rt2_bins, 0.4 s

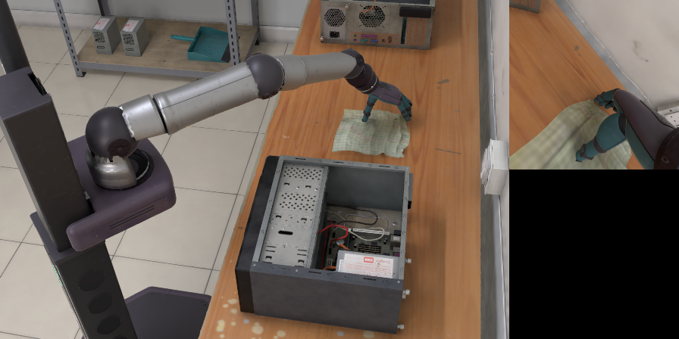R 829 -12 30, 1 -1 -100, 91 -40 1, 96, tips 15 -11 123, 21 105 124, 4 104 125, -13 105 122, -27 100 105. Camera -205 -1105 1252, 35 63 -69, 84 -53 -7

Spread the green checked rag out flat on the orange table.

0 128 128 124 128 128 128 1 128 128 128 128 128 128 128 128 128 128 128 128 128 128 128
